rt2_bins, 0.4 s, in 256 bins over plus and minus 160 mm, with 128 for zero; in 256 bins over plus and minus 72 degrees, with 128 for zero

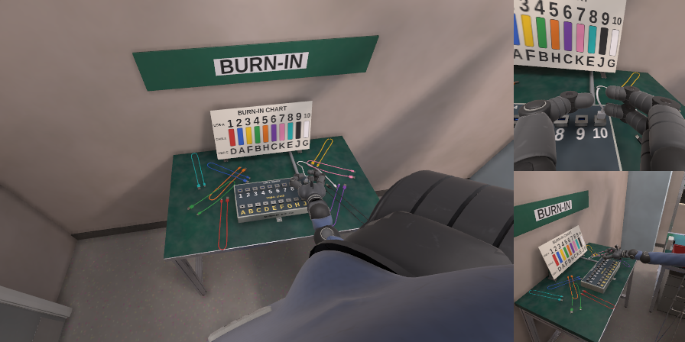R 544 -622 111, 79 -53 -31, -53 -84 8, 16, tips 0 -20 159, 15 18 160, -15 19 160. Base. Head -35 50. Camera 114 -50 952, 53 -36 -77, -57 -82 0

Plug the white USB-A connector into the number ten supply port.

0 128 129 122 128 128 128 228 128 128 128 128 128 128 128 128 128 128 128 128 128 128
